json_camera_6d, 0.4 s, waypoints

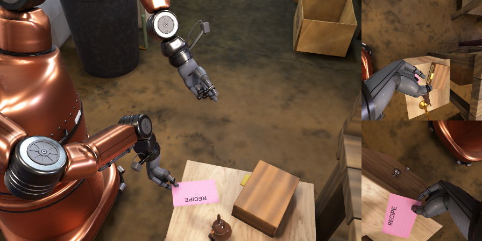R -24 190 966, 78 62 7, -42 45 79, 10, tips 13 23 104, 13 55 106, 5 37 63, -9 34 56. L 86 -65 853, 63 72 -30, -4 -36 -93, 11, tips 12 -22 105, 13 -56 105, 5 -36 63, -9 -34 55. Camera 1394, 0 -68 -73
{"right": {"position": [-0.024, 0.190, 0.966], "rotation": [-0.457, 0.648, -0.609, -0.421, 0.446, 0.790], "gripper": 0.010, "thumb": [0.013, 0.023, 0.104], "index": [0.013, 0.055, 0.106], "middle": [0.005, 0.037, 0.063], "ring": [-0.009, 0.034, 0.056]}, "left": {"position": [0.086, -0.065, 0.853], "rotation": [0.777, -0.597, 0.197, -0.037, -0.355, -0.934], "gripper": 0.011, "thumb": [0.012, -0.022, 0.105], "index": [0.013, -0.056, 0.105], "middle": [0.005, -0.036, 0.063], "ring": [-0.009, -0.034, 0.055]}}

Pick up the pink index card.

{"right": {"position": [-0.023, 0.191, 0.966], "rotation": [-0.457, 0.649, -0.609, -0.421, 0.445, 0.790], "gripper": 0.000, "thumb": [0.013, 0.032, 0.105], "index": [0.014, 0.045, 0.106], "middle": [0.005, 0.037, 0.062], "ring": [-0.009, 0.034, 0.055]}, "left": {"position": [0.086, -0.065, 0.853], "rotation": [0.777, -0.598, 0.197, -0.037, -0.355, -0.934], "gripper": 0.011, "thumb": [0.012, -0.022, 0.105], "index": [0.013, -0.056, 0.105], "middle": [0.005, -0.036, 0.063], "ring": [-0.009, -0.034, 0.055]}}
